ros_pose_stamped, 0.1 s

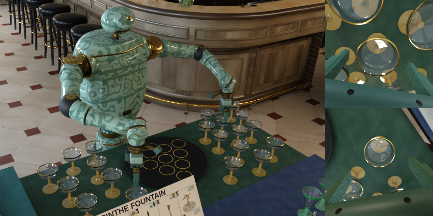R 587 -293 211, -1 0 -100, 77 -63 0, 110. L 424 472 137, -2 1 -100, -76 65 2, 110. Base. Camera 1487 -1024 1136, -64 61 -47, 68 73 3
right_pose: {position: {x: 0.5870, y: -0.2925, z: 0.2112}, orientation: {x: -0.903, y: -0.429, z: 0.004, w: 0.000}}
right_gripper: {position: 0.1100}
left_pose: {position: {x: 0.4244, y: 0.4724, z: 0.1372}, orientation: {x: 0.416, y: -0.909, z: -0.010, w: 0.008}}
left_gripper: {position: 0.1100}
base: {forward: 0.0000, left: 0.0000, turn_left: 0.000}

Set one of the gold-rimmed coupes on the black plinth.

right_pose: {position: {x: 0.5871, y: -0.2924, z: 0.2111}, orientation: {x: -0.903, y: -0.429, z: 0.005, w: 0.000}}
left_pose: {position: {x: 0.4240, y: 0.4726, z: 0.1336}, orientation: {x: 0.416, y: -0.909, z: -0.010, w: 0.008}}
base: {forward: 0.0002, left: 0.0002, turn_left: 0.000}
